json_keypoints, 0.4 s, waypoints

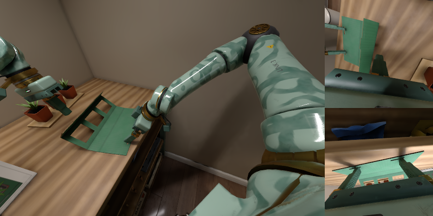R 501 -99 16, 42 49 -77, -75 66 0, 110. L 627 87 108, -20 -23 -95, 63 71 -31, 0. Base. Camera 196 -47 382, 62 -41 -67, -56 -83 0
{"right": {"points": [449.9, -157.7, 107.8, 549.5, -142.1, 15.9, 451.7, -56.8, 16.0]}, "left": {"points": [651.1, 114.7, 222.4, 633.2, 93.8, 105.2, 620.6, 79.5, 111.4]}, "base": [0.0, 0.0, 0.000]}

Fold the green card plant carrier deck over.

{"right": {"points": [451.9, -154.9, 100.3, 551.7, -141.5, 8.2, 454.3, -55.4, 6.9]}, "left": {"points": [643.8, 105.6, 181.6, 625.0, 83.0, 64.9, 612.5, 68.5, 71.5]}, "base": [-0.1, -0.1, 0.000]}
